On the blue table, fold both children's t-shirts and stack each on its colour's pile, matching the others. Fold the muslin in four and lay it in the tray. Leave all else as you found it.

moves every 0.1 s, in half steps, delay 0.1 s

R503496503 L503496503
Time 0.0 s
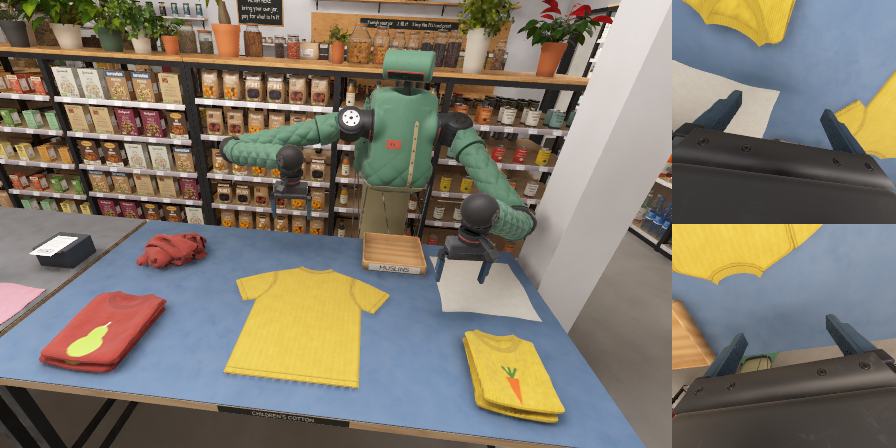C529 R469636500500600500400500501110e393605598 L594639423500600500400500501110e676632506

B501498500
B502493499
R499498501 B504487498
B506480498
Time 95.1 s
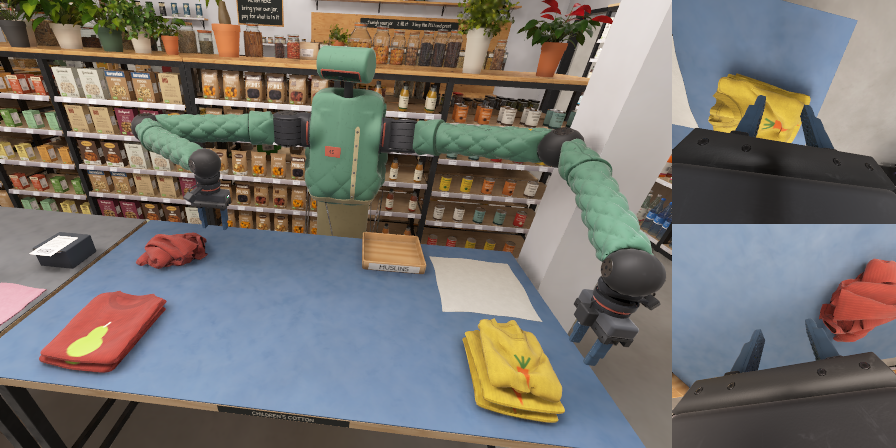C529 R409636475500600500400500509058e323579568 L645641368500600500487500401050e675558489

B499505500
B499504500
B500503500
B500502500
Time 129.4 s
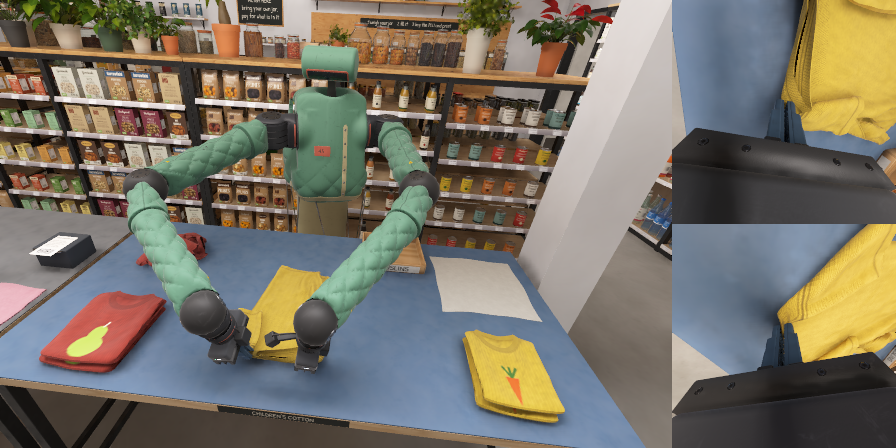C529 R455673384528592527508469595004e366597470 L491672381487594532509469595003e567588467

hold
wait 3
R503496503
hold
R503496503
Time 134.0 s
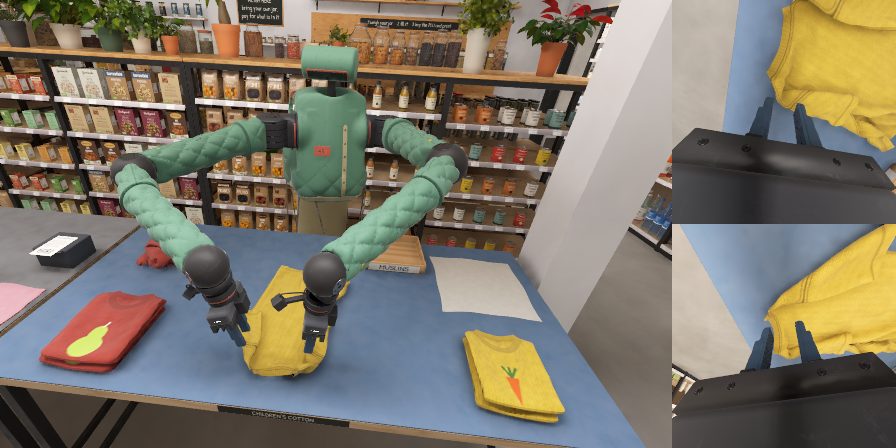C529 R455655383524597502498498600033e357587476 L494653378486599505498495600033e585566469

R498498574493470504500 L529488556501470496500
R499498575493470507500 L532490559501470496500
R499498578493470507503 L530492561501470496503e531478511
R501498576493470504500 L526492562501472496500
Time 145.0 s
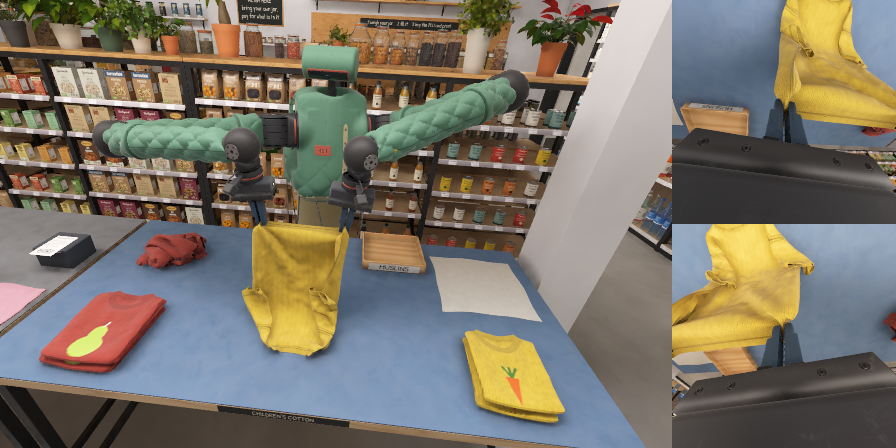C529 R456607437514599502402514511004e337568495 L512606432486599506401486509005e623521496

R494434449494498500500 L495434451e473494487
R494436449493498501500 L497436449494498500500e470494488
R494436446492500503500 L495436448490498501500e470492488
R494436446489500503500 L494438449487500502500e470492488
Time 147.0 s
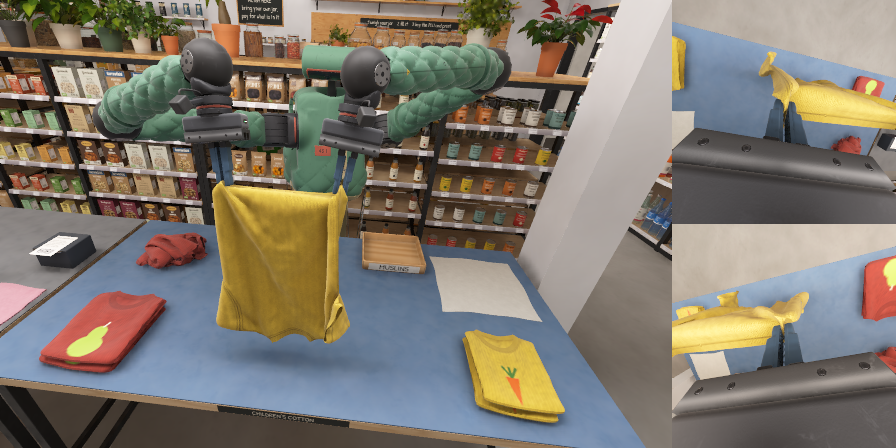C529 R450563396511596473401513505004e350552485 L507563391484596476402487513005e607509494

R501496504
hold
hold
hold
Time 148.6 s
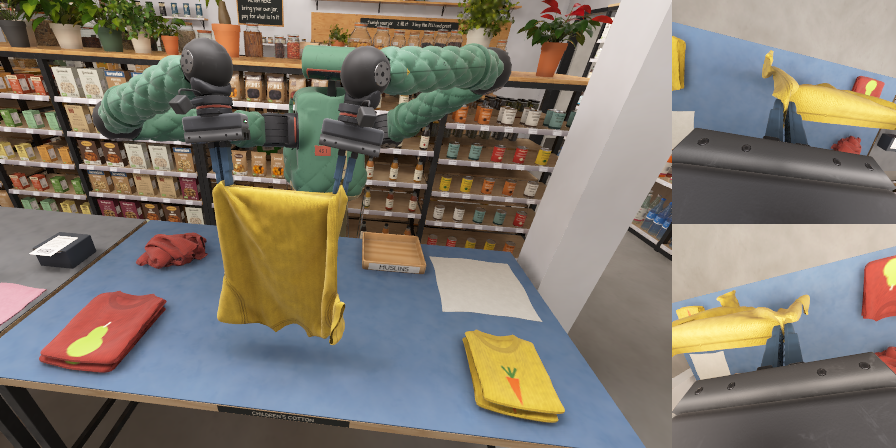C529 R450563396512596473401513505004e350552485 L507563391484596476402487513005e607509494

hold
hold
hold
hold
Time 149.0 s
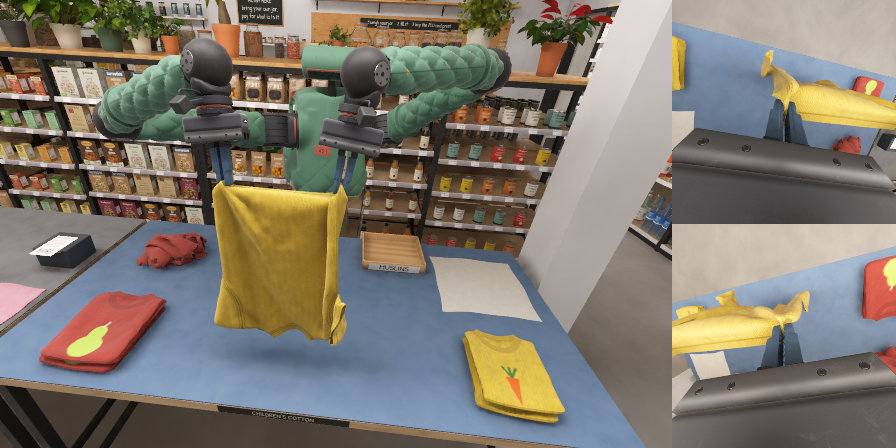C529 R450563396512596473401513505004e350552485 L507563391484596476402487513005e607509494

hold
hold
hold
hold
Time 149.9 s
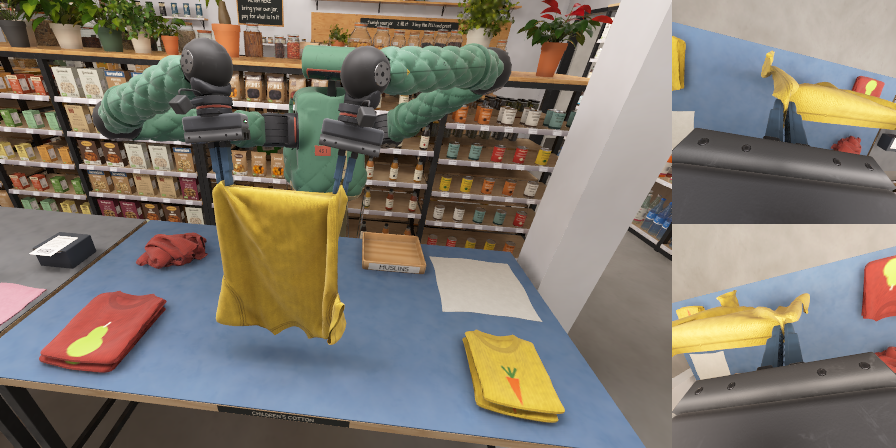C529 R450563396512596473401513505004e350552485 L507563391484596476402487513005e607509494

hold
hold
hold
hold
R503496497 L503496497
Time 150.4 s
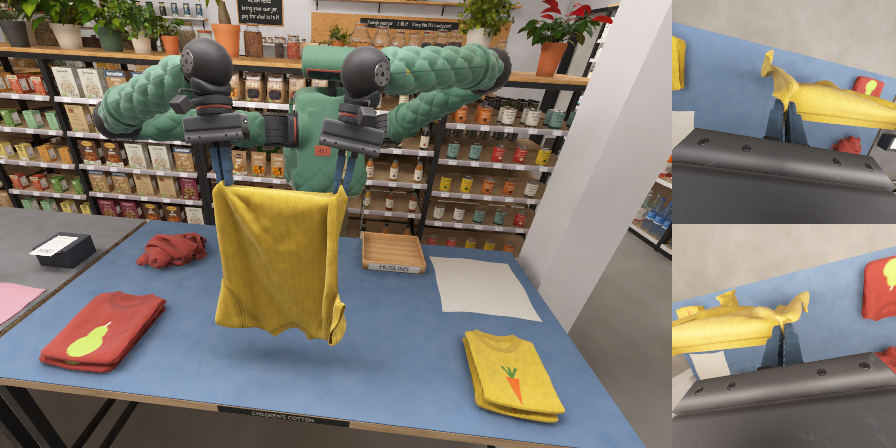C529 R450563396512596473401513505004e350552485 L507563391484596476402487513005e607509494

R501496487 L503496489
R501496473 L503496475497500500500
R501496462497500500500e524498479 L503498460
R502498449 L501498448497500500500
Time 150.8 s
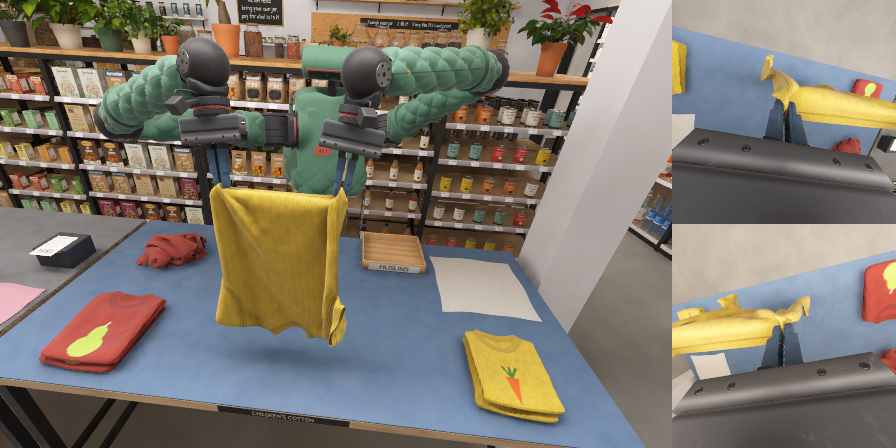C529 R450563390512595472401514505004e352551483 L507563385484595475402487513005e604511492

R502496441496500501500 L500498441496500501500e449532464
R501500436493500501500 L504500436494500500500e446534464
R500500438493500501500 L502500438493500501500e446536464
R500502443493500501500 L502502443493500501500
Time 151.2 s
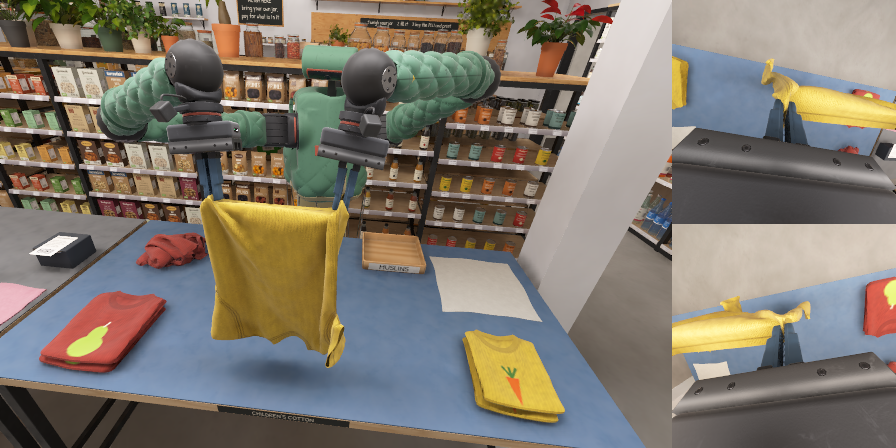C529 R450564376511595469401513504004e358551478 L507564371483595472402486514005e596515487

R502504455493500501500 L504506456492498500500
R503512477494500500500 L505512477
R503522500 L506524500497500500500
R504544527500500500500 L506546525500500500500
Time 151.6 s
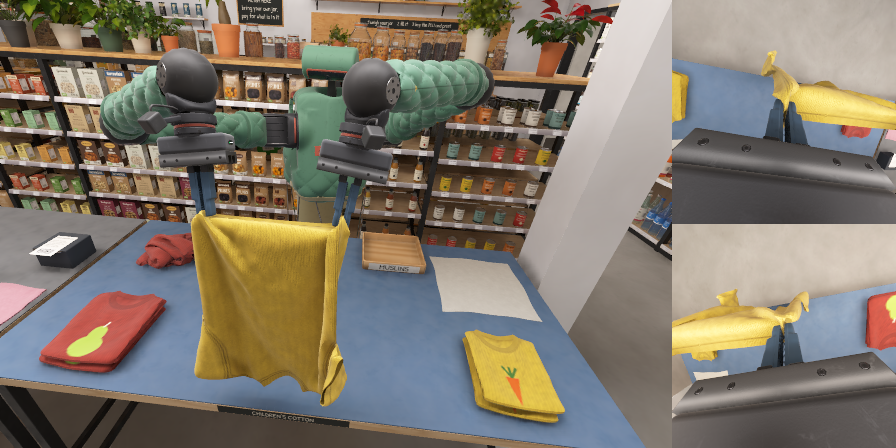C529 R450568370511594466401513504004e360552476 L507568365483594469402487514005e594519484

R506564545503500500500 L507564544503500500500e517528491
R507568552506500500500 L507568552506500500500e520524494
R506560554 L506560554e520524494
R506556557506500500500 L509556557504500499500e521524496
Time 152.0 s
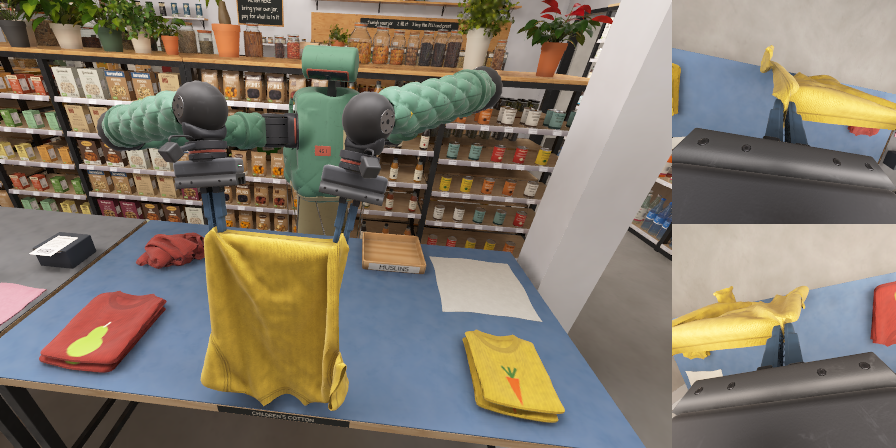C529 R451582379511594469401513505004e354558480 L508582374483594471402487513005e602521486

R506554559506500500500 L508554561506500500500e520522497
R508548561506500500500 L508546561506500500500
R508548564506500500500 L509546565506500500500
R508546566504500499500e485518513 L510548566506500500500
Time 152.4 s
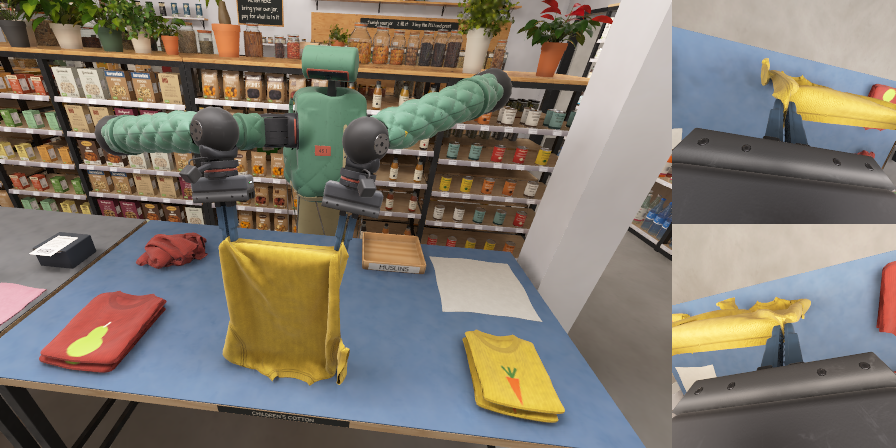C529 R452594392511595472401513505004e348563484 L509593387484595475402486513005e610522489

R509546568504500499500 L508548566506500500500
R508546566506500500500 L508546566506500500500e514514500
R508548566506500500500 L508546566506500500500
R506548565507500499500 L509548565504500499500
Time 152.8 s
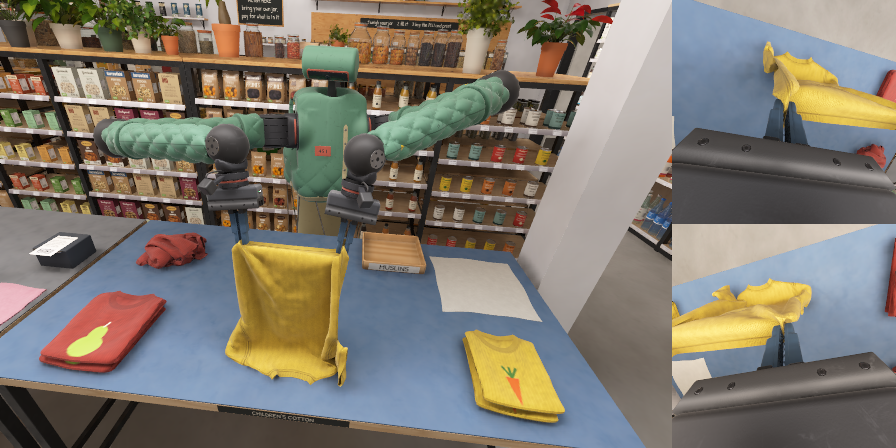C529 R453605406512596475401513506004e343567489 L510604401483596478402486512005e616522491

R506548565506500500500 L509550565506500497500
R506550562506500500500 L508550564506500497500e508518494
R508550561507500501500 L509550562506500497500e506516494
R508550561506500503500 L508550561506500497500e506516494
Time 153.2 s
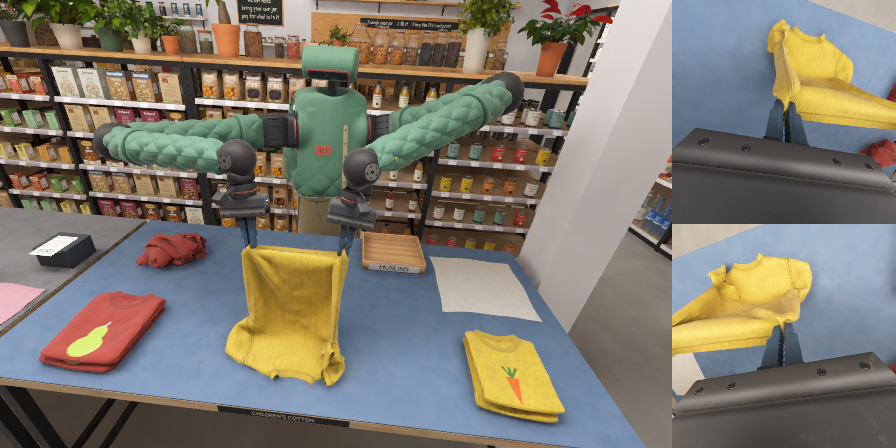C529 R454615417512597479401514506004e339570492 L512614413485597481402487512005e619523493

R508552561506500503500 L508550561e504520493
R508552561 L508552561504500499500e503520491
R508550561504500501500 L509552559506498497500e503520491
R506552562506500503500 L508552561506498497500e497522489
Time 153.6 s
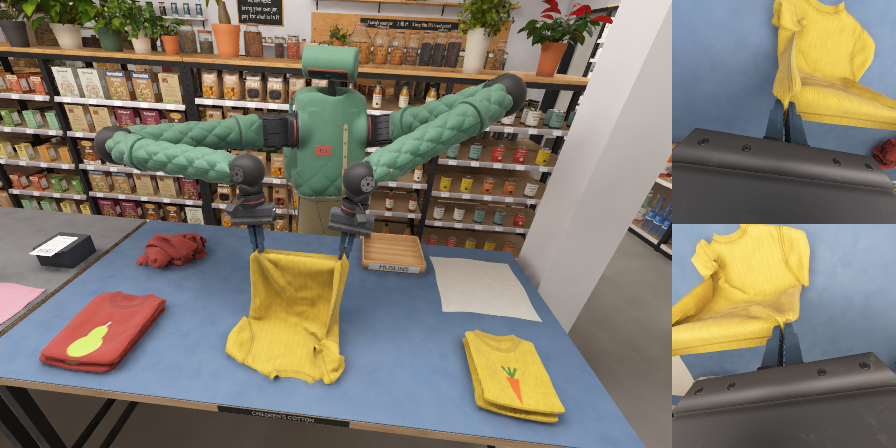C529 R456628432510598483401512507004e336575496 L513628427487598485401489511005e622525493

R505552561507500501500 L508552561506500497500e497522489
R506552559507500501500 L508552561506500497500e497520489
R508550558 L509552559506500497500
R508552561504500501500 L508554561
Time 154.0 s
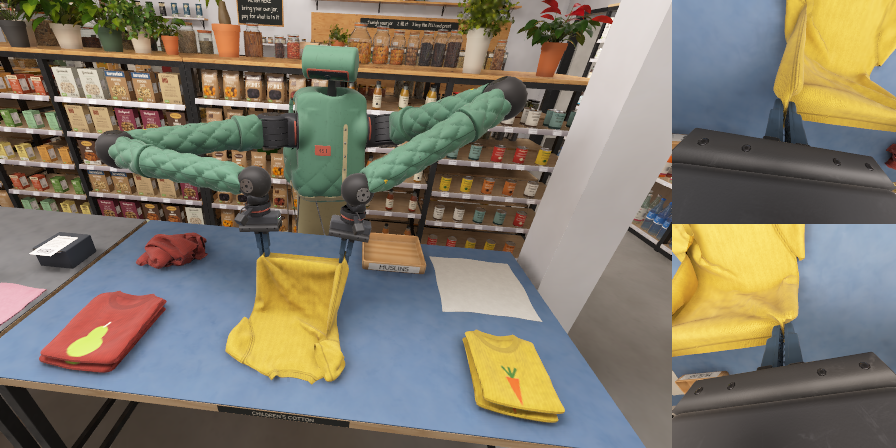C529 R457640444509599487401510507004e335579498 L514640440489599489401490510005e623527493

R506552559506502503500 L508552558504500499500
R508552558506502503500 L508552558506500497500e490524485
R509554559506500503500e506520494 L508552561506500497500
R506552559506500503500e506516494 L506552559504500496500
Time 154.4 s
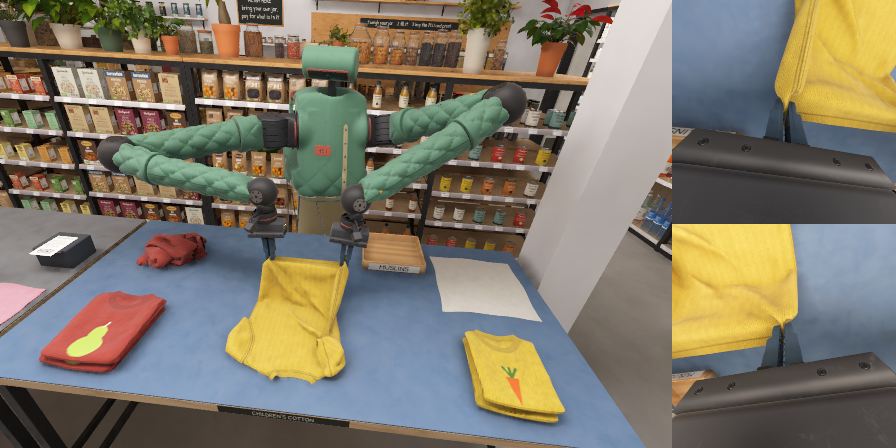C529 R458652457507599491401508509004e334583498 L515652452490599492401491510005e623530491

R506550559506500503500 L506552559506500494500
R506550557506500503500 L508552558507500496500
R506550557506500503500 L508550555506498497500
R506546551506500503500 L507546552504498496500
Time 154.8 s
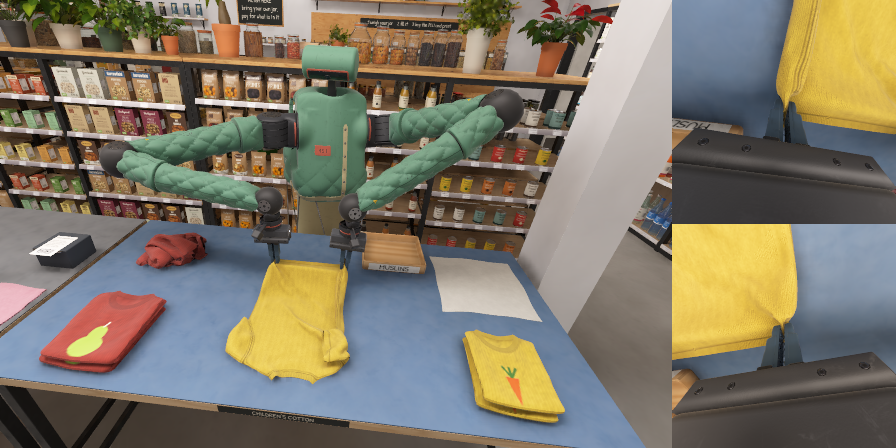C529 R459662467506600494401506509004e335586498 L516662462493600496401494510005e621534489

R506542548506500503500 L506542548504500496500e500546483
R505534541504500501500 L505534541e515564487
R504528532504500501500 L506530534503500497500e511556489
R503520525503500503500 L506522525e499532490
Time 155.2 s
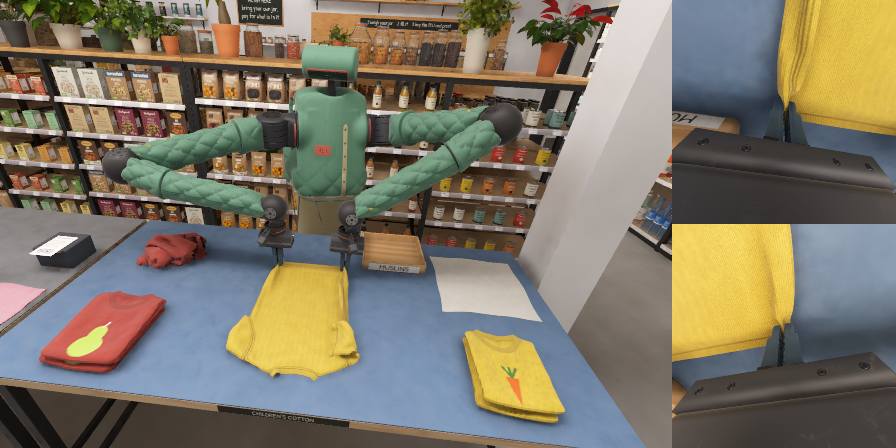C529 R460672477504600498401505509004e336592497 L517672472496600499400496509005e622545486

R503516523 L502516521501500499500e494520492
R502510516 L502510516e497514494
R501506510 L503506511e499512496
Le500508497
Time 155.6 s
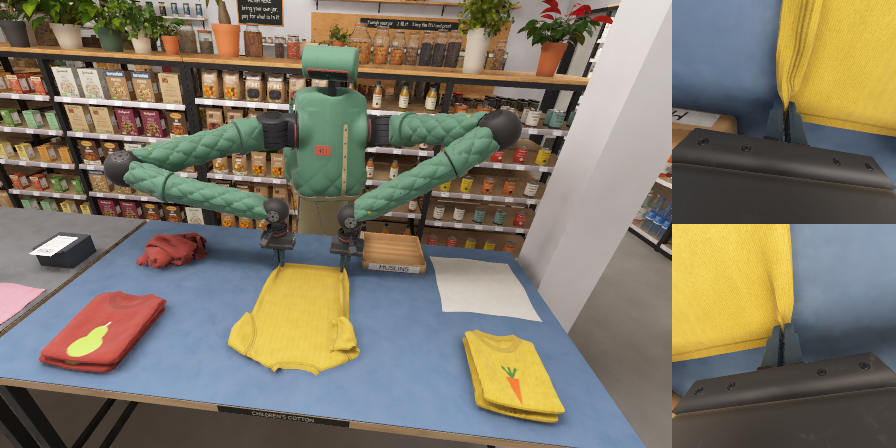C529 R460675480504600499400504509004e336594497 L517675476496600500400497509005e622547485

R503498503501500501500
hold
L501498501
hold
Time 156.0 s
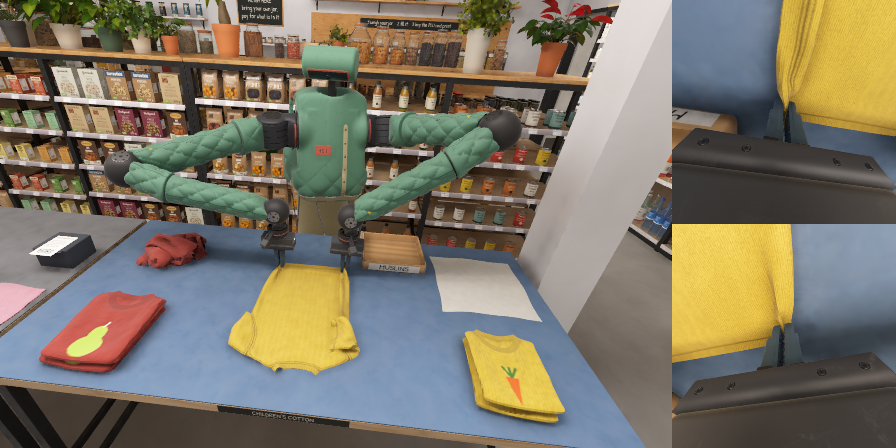C529 R460675480503600500400503509004e337594496 L517675476496600500400497509005e622547485

hold
L501498501
R499498501
L501498501
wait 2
L510502501500500500517
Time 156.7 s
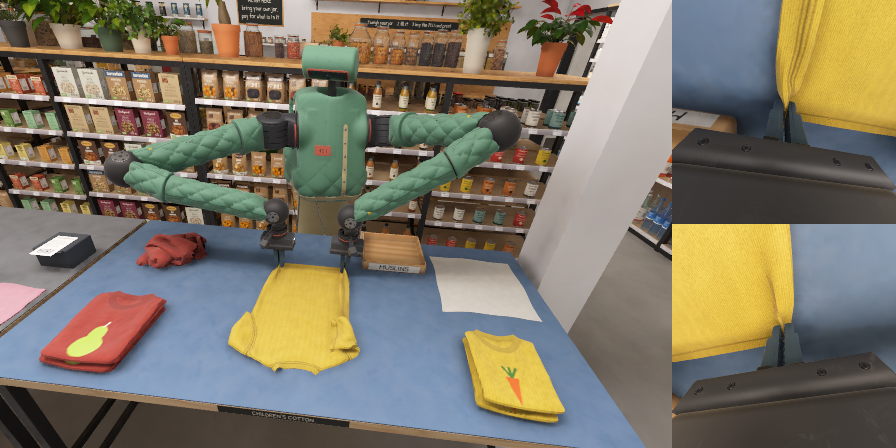C529 R460675480503600500400503509004e337594497 L517675475497600500400497509005e622547485

L518508501500500500535
L523508500e520522506
L521502501500500500524e528526508
L521500501
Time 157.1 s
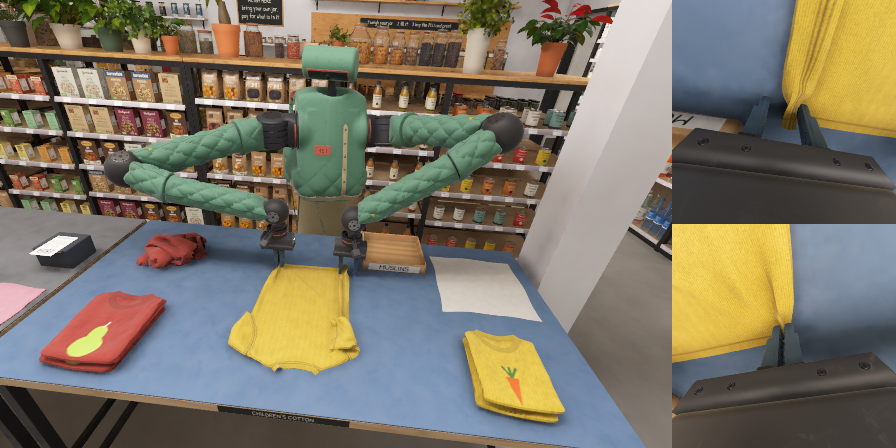C529 R460675480503600500400503509004e337594497 L521677475497600500400497509056e627550487

L518498501
L511490500
L503480500500500500497
L501466499
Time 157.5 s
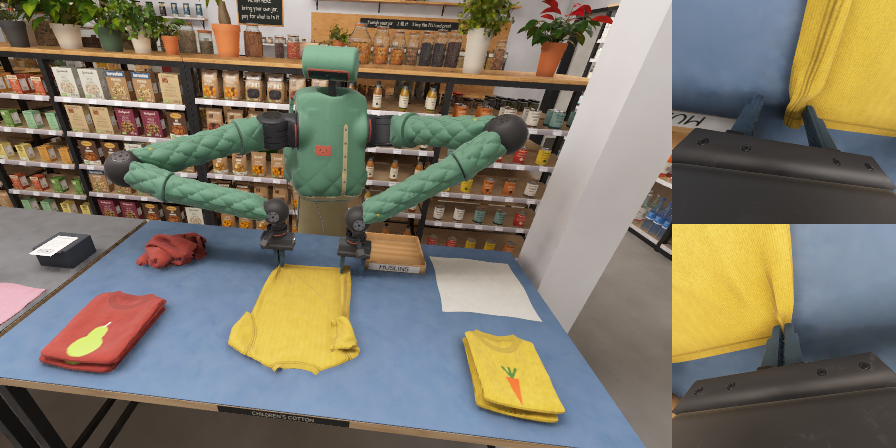C529 R460675480503600500400503509004e337594497 L524676475496600500400496509056e629550488

L501452496500500500494
L501442493e503468511
L498442487
L494454475
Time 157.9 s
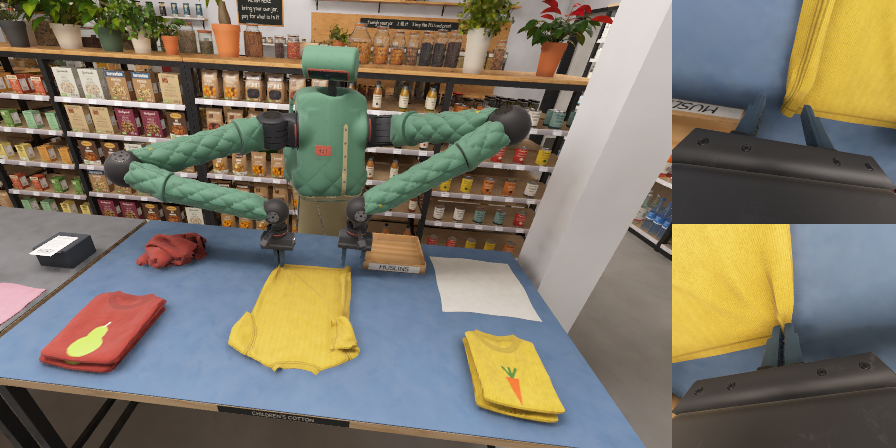C529 R460675480503600500400503509004e337594497 L524664473497600500400497509050e631542492

L488470463501498499496
L480476446500498497500
L471480432e462502476
L463482421e455504472
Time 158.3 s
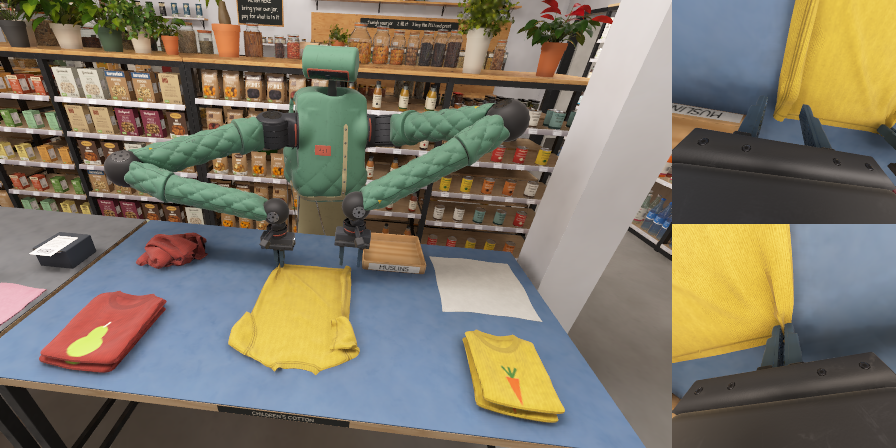C529 R460676480503600500400503509004e337594497 L519659461498600501400498508046e626540489

L458484414499498499497
L453488411
L447488411499498499500
L444490414e426524461
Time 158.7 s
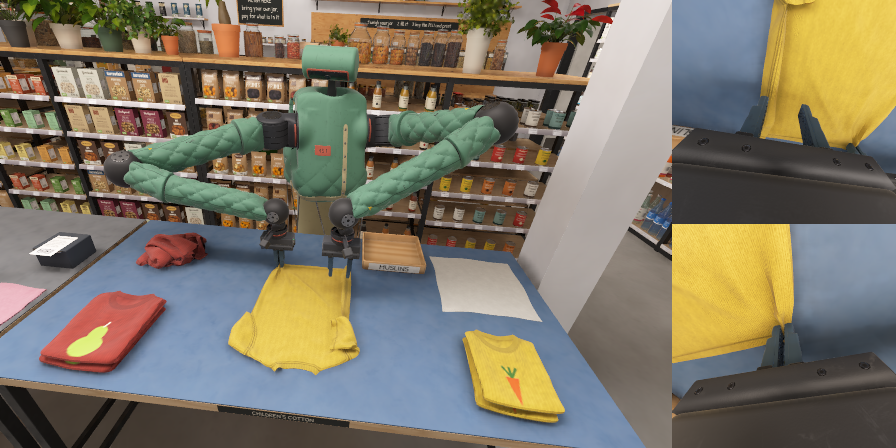C529 R460675480503600500400503509004e337594497 L509656441499600501400499507043e614543482

L444492423499498499497e426524464
L443494433e425528465
L442498445e429530469
L433498451e423534469
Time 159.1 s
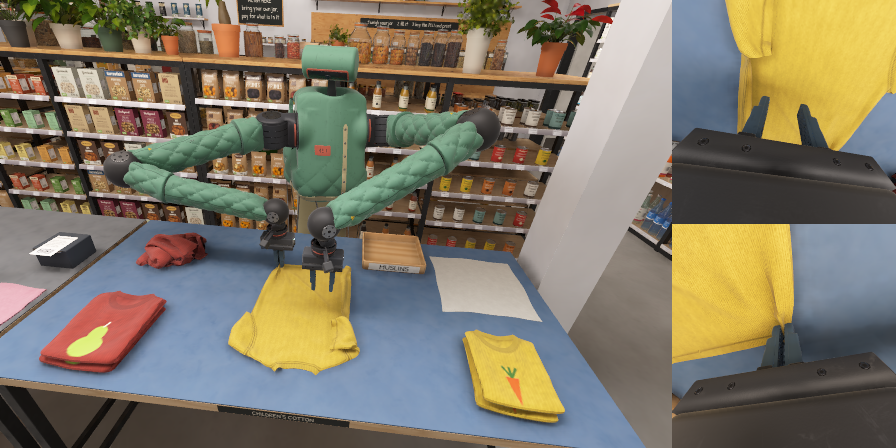C529 R460676480503600500400503509004e337594497 L496656426500600501400500506040e599546476

L423500455e415536470
L413504460e405538471
L405506460497500500497e395542473
L401506461e389546475
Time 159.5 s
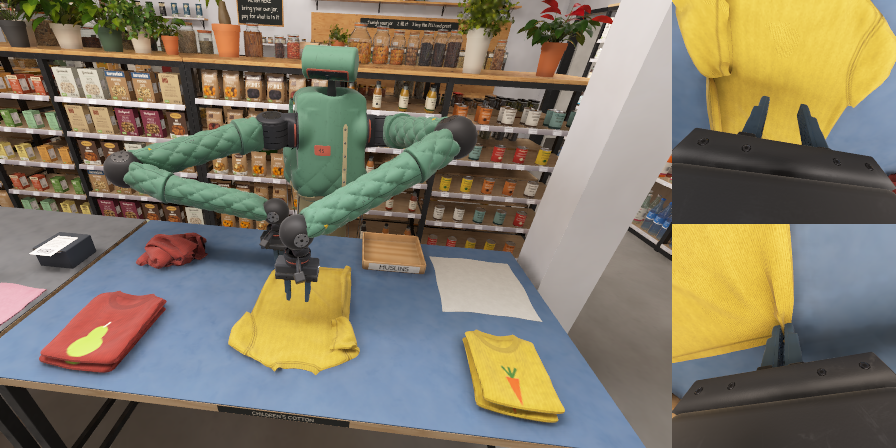C529 R460676480503600500400503509004e337594497 L477657416500600500400500506040e581551470

L401508464e388550480
L405512468e394554485
L412514470e395556490
L426518472e404552495
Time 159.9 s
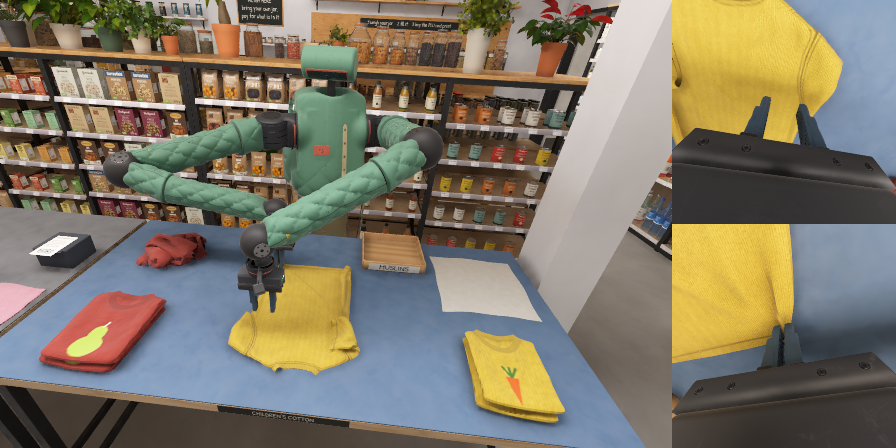C529 R460675480503600500400503509004e337594496 L456660408500600500400500506037e560559467

L435520475
L455520478
L470520482
L487526487
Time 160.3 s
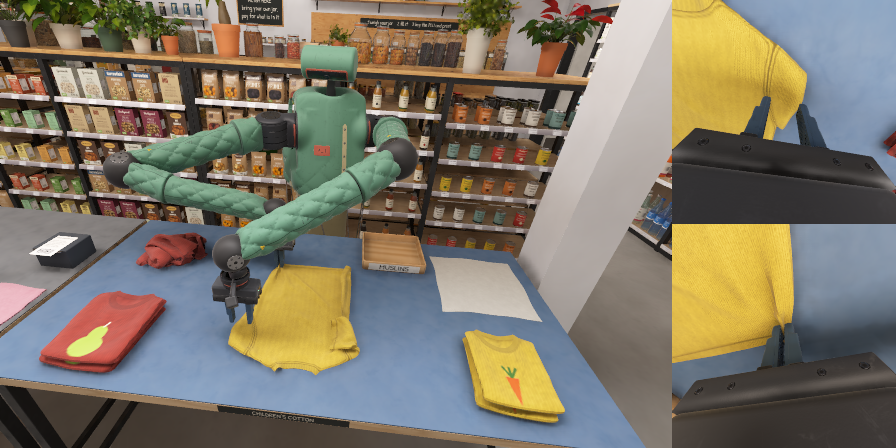C529 R460676480503600500400503509004e337594496 L446665403500600500400500506037e548565467

L494530492500500500500
L499526496
L500518500
hold
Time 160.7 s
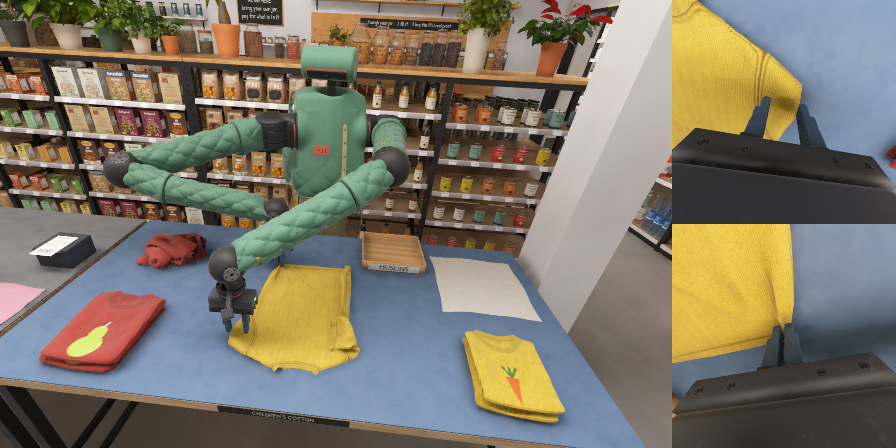C529 R460675480503600500400503509004e337594496 L444671400500600500400500506037e544572467

L501500504
Le483514503
hold
hold
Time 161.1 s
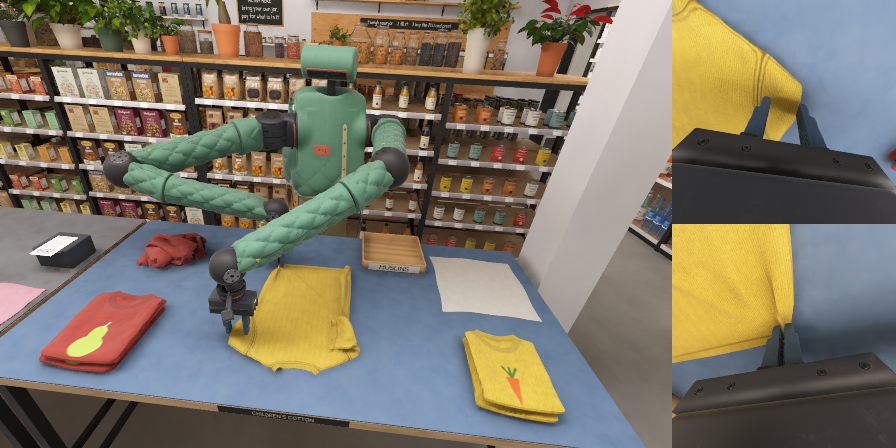C529 R460675480503600500400503509004e337594496 L444672401500600500400500506037e544572467

L501502501
L503506500
L504512501
L504514501
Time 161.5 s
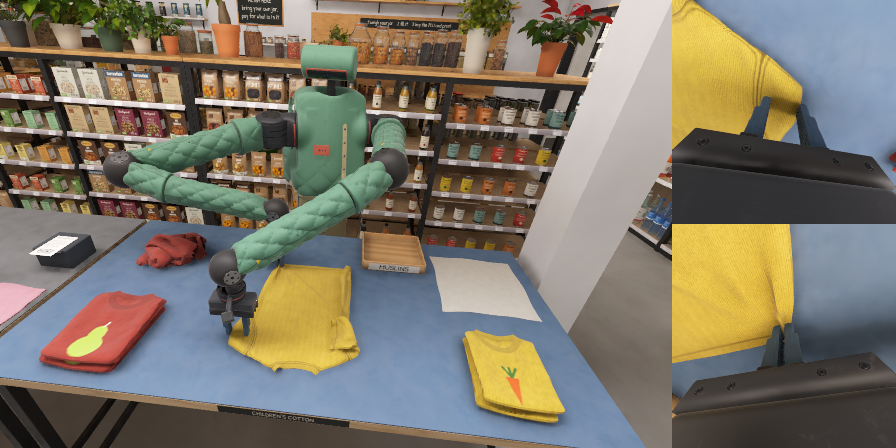C529 R460675480503600500400503509004e337594496 L444674400500600500400500506037e543573467

L503514500
L504512499
L504510499499500501497
L503508500
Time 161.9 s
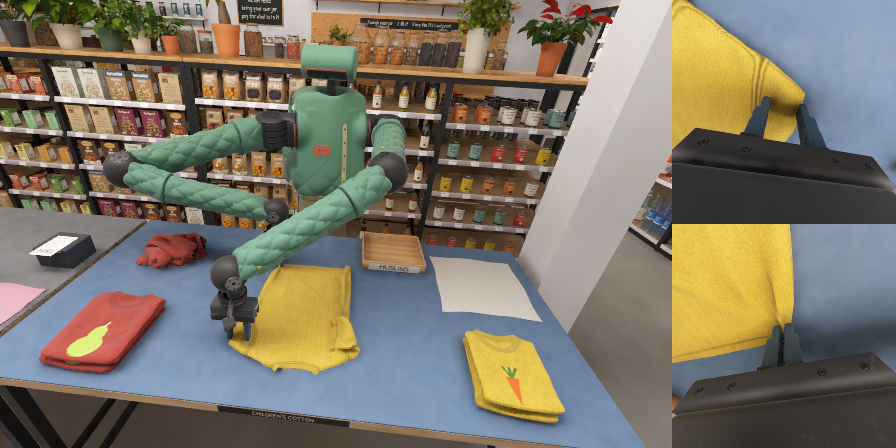C529 R460675480503600500400503509004e337594496 L445677400500600500400500506037e543576467

L503504503500500500500
hold
hold
hold
hold
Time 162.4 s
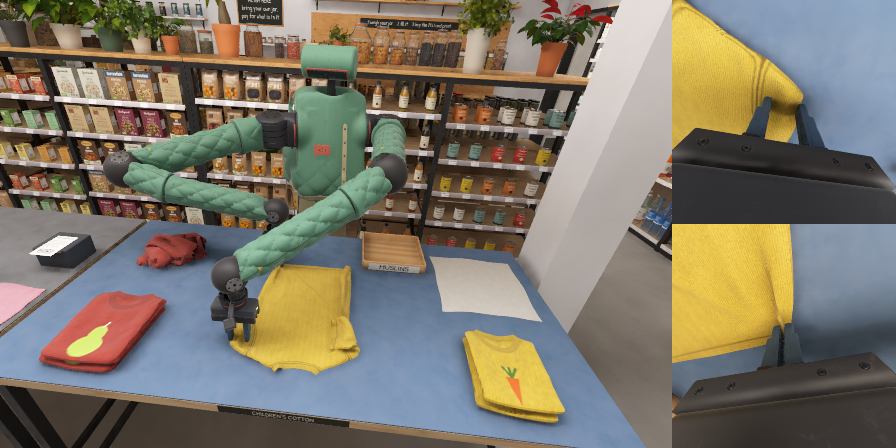C529 R460676480503600500400503509004e337594496 L445677400500600500400500506034e543577467

L506502503500500500495
L507502501500500500490e486514503
L509502503
L507502504500500500493
L509502503
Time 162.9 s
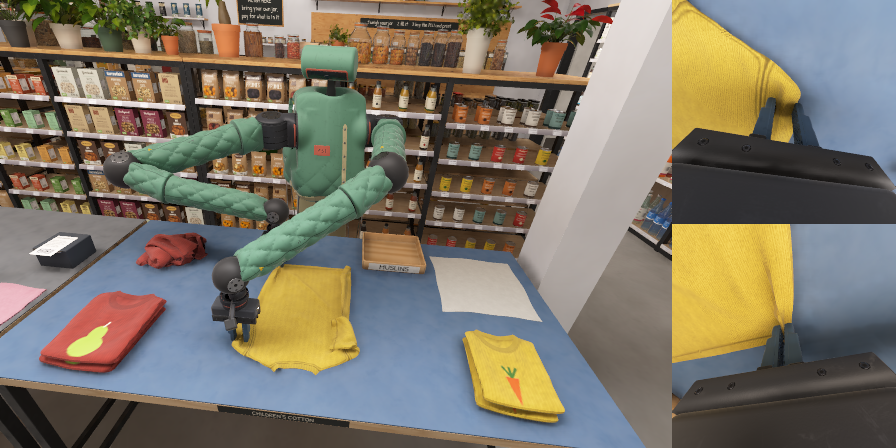C529 R460675480503600500400503509004e337594496 L446677400500600500400500506018e544576467

L509502503500500500495
L510502501
L510502501500500500493
L511502503500500500493
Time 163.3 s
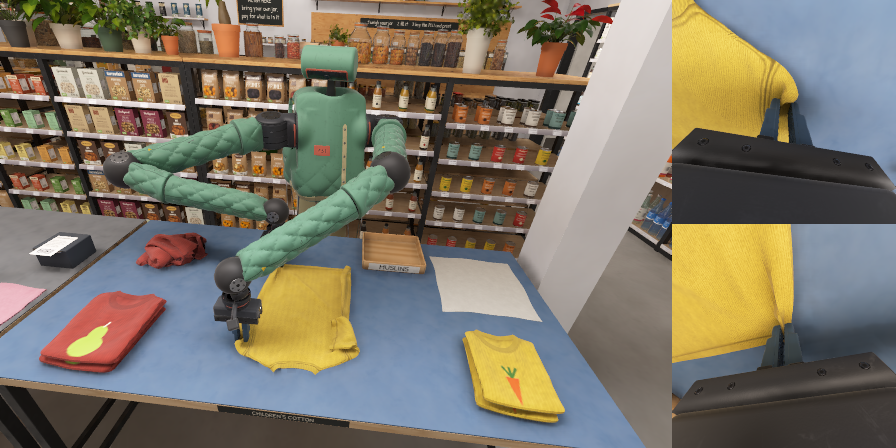C529 R460675480503600500400503509004e337594496 L447677399500600500400500506006e545576467

L513502504
L511502503
hold
L504502504499500499490
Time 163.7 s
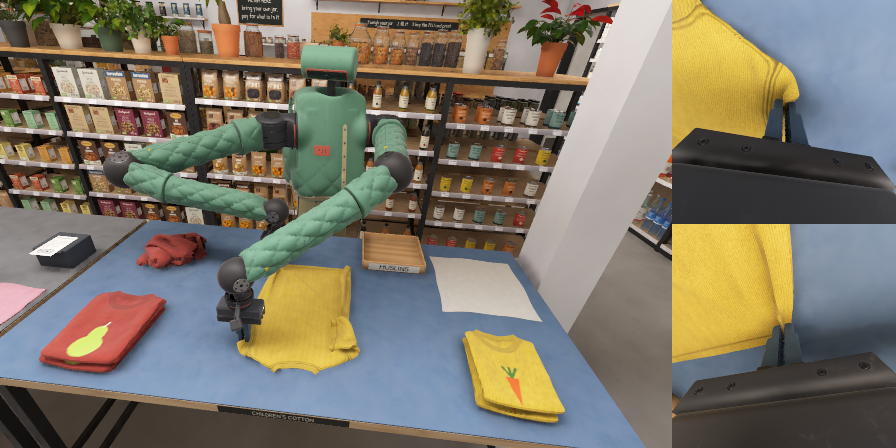C529 R460675480503600500400503509004e337594496 L449677399499600500400499506006e547575467

hold
L503502503
hold
hold
R503494503500500503500 L503498503500500503500
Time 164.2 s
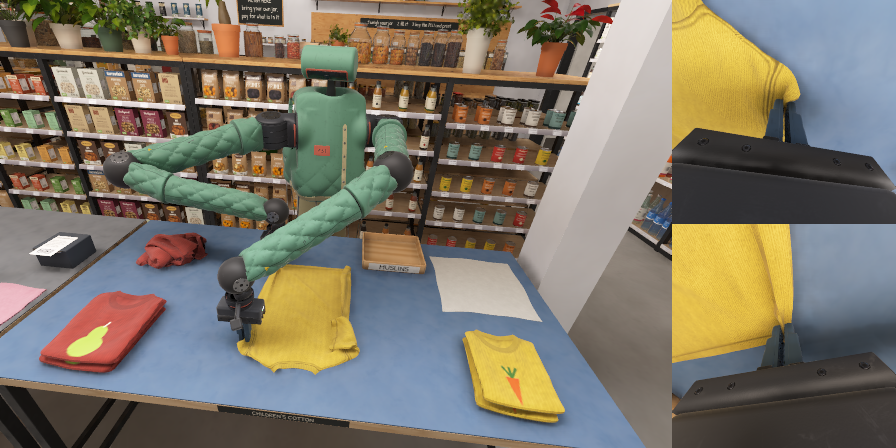C529 R460675480503600500400503509004e337594496 L449677400500600500400500507005e547575467

R503492503500500506500 L504492501500500506500
R504492501500500508500 L506488503501500507500
R504490501500498511500 L506482503500500508500
R506488503502498513500 L506478503500500511500
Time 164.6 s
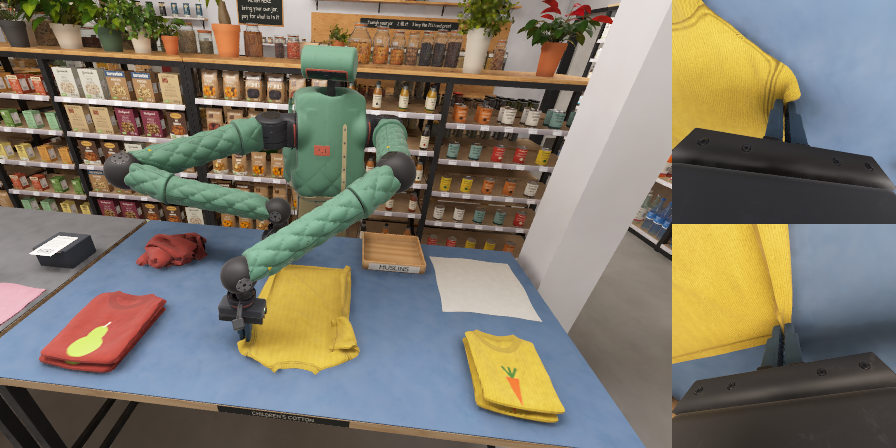C529 R460675480499600500400499509004e340594493 L449676399496600500400496507005e551575466

R509486503502500516500 L511474503502498513500
R511486503502500518500 L518472501502498516500
R516486501502500521500 L521470501500500517500e538508498
R520484500502500524500 L530468498502500518500e545506500
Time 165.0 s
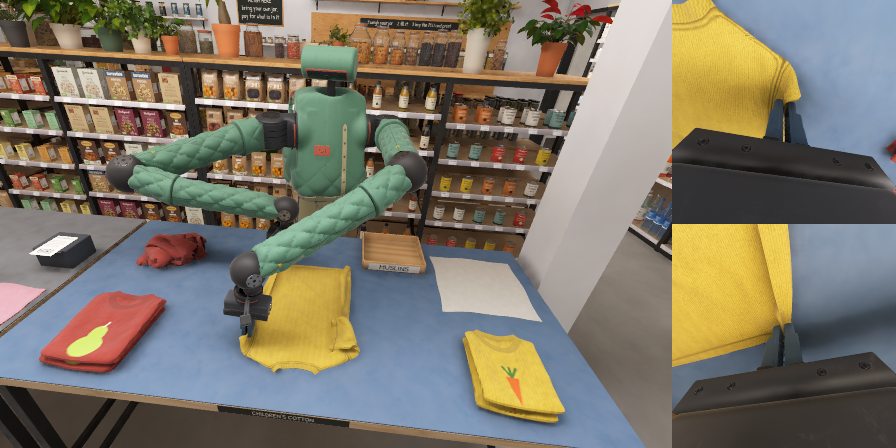C529 R462672480487599501401487508004e349593484 L452671399486599501401486506005e561573466

R524484501502500524500 L535466498502500521500e558514501
R528488503502498527500 L542472500502500521500
R531490503503498528500e586492436 L547478501503500523500
R534492503503500528500e596476434 L548484500502500524500
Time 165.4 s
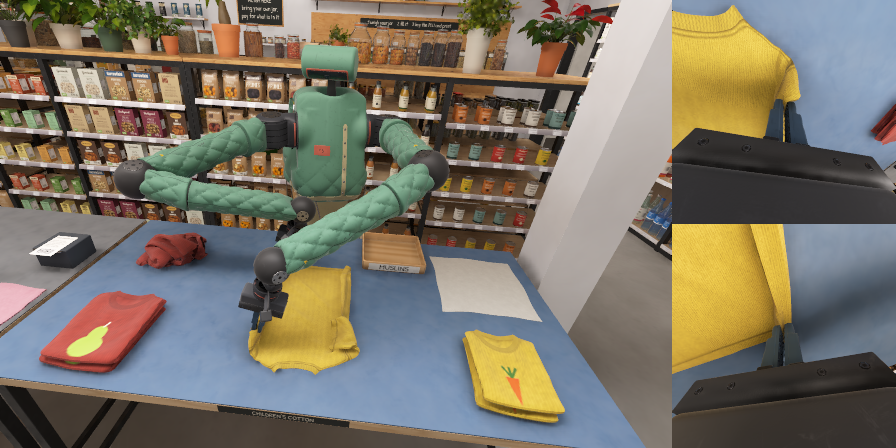C529 R467670480468595502406468507004e365592470 L460665399472596501404472506005e578574467

R534496503502500530500e601462434 L549492498502500524500
R530500501502498527500e597460444 L544500501502500524500
R525502500502498527500e596460451 L538506501502500521500
R521504501502500524500e592456458 L530512501500500520500
